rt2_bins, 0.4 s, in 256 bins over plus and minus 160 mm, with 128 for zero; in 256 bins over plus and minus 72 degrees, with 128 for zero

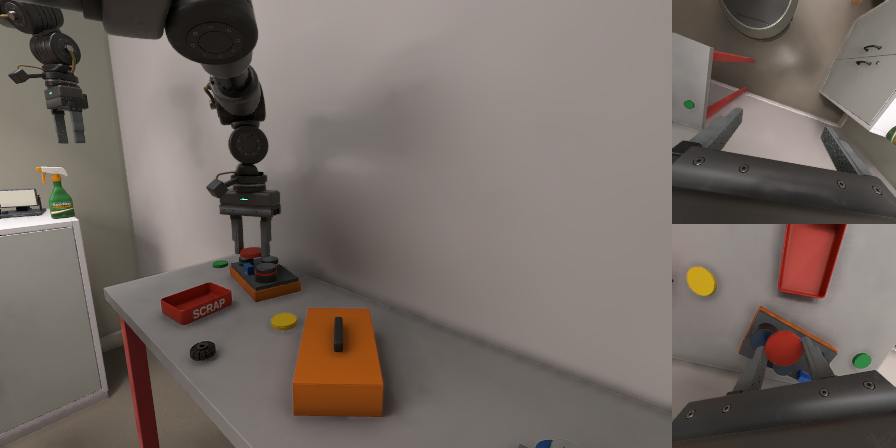R 592 -256 92, 0 1 -100, -37 93 1, 48. L 478 289 317, 0 0 -100, 0 100 0, 110. Base. Camera 169 -759 289, 80 56 -22, 57 -82 1

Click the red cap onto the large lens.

0 132 112 122 128 128 128 157 128 128 128 128 128 128 0 128 128 128
